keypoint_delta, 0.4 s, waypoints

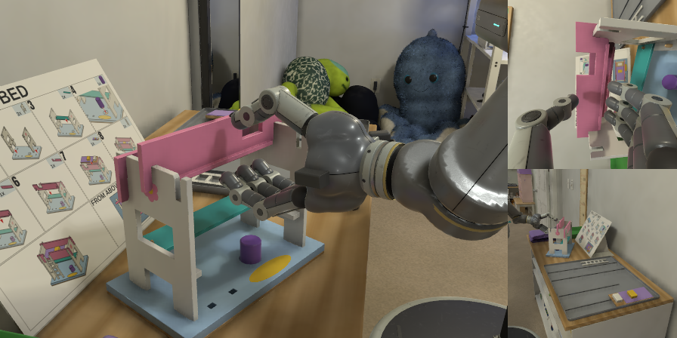R -6 218 588, -75 12 65, 9 99 -8, 48, tips 0 -37 176, 30 35 178, 0 34 178, -30 34 178. Base. Camera 429, 0 39 92, 100 -1 0

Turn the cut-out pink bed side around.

R507492494501519499497482502t500510500i500491500m500491500r500490500
